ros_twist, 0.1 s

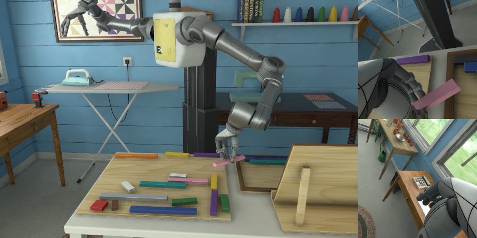R 495 -329 548, 0 0 -100, 100 0 0, 104, tips 9 -10 133, 25 112 135, 7 113 135, -11 113 131. L 178 596 64, 0 16 -99, 1 99 16, 19, tips 16 -33 134, 26 -67 136, 7 -68 135, -11 -45 66. Base. Camera 947 1423 604, -51 -80 -31, -84 54 -2

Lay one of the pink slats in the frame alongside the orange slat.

right_twist: {linear: {x: 0.000, y: 0.000, z: 0.000}, angular: {x: 0.00, y: 0.00, z: 0.00}}
right_gripper: {position: 0.104}
right_thumb: {thumb_x: 0.000, thumb_y: 0.000, thumb_z: 0.000}
right_index: {index_x: 0.000, index_y: 0.000, index_z: 0.000}
right_middle: {middle_x: 0.000, middle_y: 0.000, middle_z: 0.000}
right_ring: {ring_x: 0.000, ring_y: 0.000, ring_z: 0.000}
left_twist: {linear: {x: -0.142, y: 0.132, z: -0.001}, angular: {x: 0.16, y: 0.00, z: 0.67}}
left_gripper: {position: 0.004}
left_thumb: {thumb_x: 0.000, thumb_y: 0.000, thumb_z: 0.000}
left_index: {index_x: 0.000, index_y: 0.000, index_z: 0.000}
left_middle: {middle_x: 0.000, middle_y: 0.000, middle_z: 0.000}
left_ring: {ring_x: 0.000, ring_y: 0.000, ring_z: 0.000}
cmd_vel: {linear: {x: 0.000, y: 0.000}, angular: {z: 0.00}}
